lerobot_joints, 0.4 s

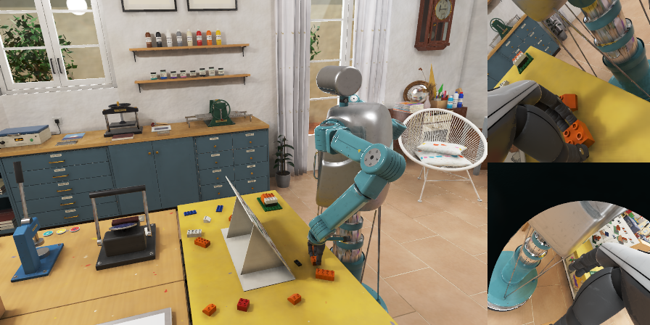R joints -53 41 89 136 129 -116 -73, 102 -398 290, 1 0 -100, 0 100 0, 96, tips 15 -12 123, 21 106 124, 4 106 125. L joints 91 138 -146 118 119 -37 -114, 40 399 26, 0 0 -100, -55 83 0, 30, tips 15 -23 125, 21 -68 126, 4 -68 125. Torso joints 336. Base. Camera -236 1358 756, 49 -81 -33, -87 -50 -5
{"right_j1.pos": -52.8, "right_j2.pos": 40.6, "right_j3.pos": 88.8, "right_j4.pos": 136.2, "right_j5.pos": 129.0, "right_j6.pos": -115.7, "right_j7.pos": -73.5, "right_grip.pos": 100, "right_thumb_x.pos": 15.1, "right_thumb_y.pos": -12.0, "right_thumb_z.pos": 123.1, "right_index_x.pos": 21.2, "right_index_y.pos": 105.7, "right_index_z.pos": 124.2, "right_middle_x.pos": 4.1, "right_middle_y.pos": 106.2, "right_middle_z.pos": 125.3, "left_j1.pos": 90.8, "left_j2.pos": 138.3, "left_j3.pos": -145.7, "left_j4.pos": 117.5, "left_j5.pos": 119.4, "left_j6.pos": -36.7, "left_j7.pos": -114.3, "left_grip.pos": 31, "left_thumb_x.pos": 15.1, "left_thumb_y.pos": -23.5, "left_thumb_z.pos": 124.7, "left_index_x.pos": 21.0, "left_index_y.pos": -68.4, "left_index_z.pos": 125.7, "left_middle_x.pos": 3.9, "left_middle_y.pos": -68.3, "left_middle_z.pos": 125.2, "t1.pos": 336.3, "forward.pos": 0.0, "left.pos": 0.0, "turn_left.pos": 0.0}

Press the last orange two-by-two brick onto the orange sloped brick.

{"right_j1.pos": -54.0, "right_j2.pos": 40.7, "right_j3.pos": 89.2, "right_j4.pos": 136.2, "right_j5.pos": 129.1, "right_j6.pos": -115.0, "right_j7.pos": -74.0, "right_grip.pos": 100, "right_thumb_x.pos": 15.0, "right_thumb_y.pos": -11.9, "right_thumb_z.pos": 123.1, "right_index_x.pos": 21.2, "right_index_y.pos": 105.6, "right_index_z.pos": 124.3, "right_middle_x.pos": 4.0, "right_middle_y.pos": 106.2, "right_middle_z.pos": 125.3, "left_j1.pos": 79.2, "left_j2.pos": 123.1, "left_j3.pos": -136.3, "left_j4.pos": 129.0, "left_j5.pos": 116.3, "left_j6.pos": -24.4, "left_j7.pos": -98.2, "left_grip.pos": 13, "left_thumb_x.pos": 16.2, "left_thumb_y.pos": -40.2, "left_thumb_z.pos": 120.6, "left_index_x.pos": 20.9, "left_index_y.pos": -57.8, "left_index_z.pos": 123.5, "left_middle_x.pos": 4.1, "left_middle_y.pos": -65.4, "left_middle_z.pos": 124.4, "t1.pos": 336.0, "forward.pos": 0.1, "left.pos": 0.0, "turn_left.pos": 0.0}
